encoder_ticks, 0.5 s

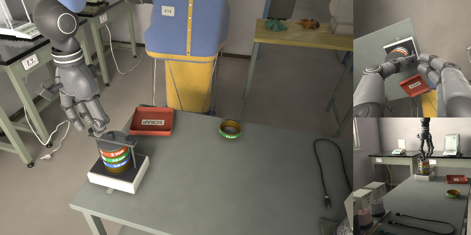R joints 125 12 -130 80 -64 39 -90, 894 -60 178, 0 0 -100, -42 -91 0, 32, tips 0 -28 177, 15 27 178, -15 26 178. Torso joints 459. Base. Camera 1289 267 580, -75 -19 -63, -24 97 -1
3470,2180,564,2956,1321,2490,1023,32,0,-28,177,15,27,178,-15,26,178,459,0,0,2048

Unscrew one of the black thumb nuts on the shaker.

3414,2211,673,2931,1205,2420,1634,32,0,-28,177,15,27,178,-15,26,178,459,0,0,2048
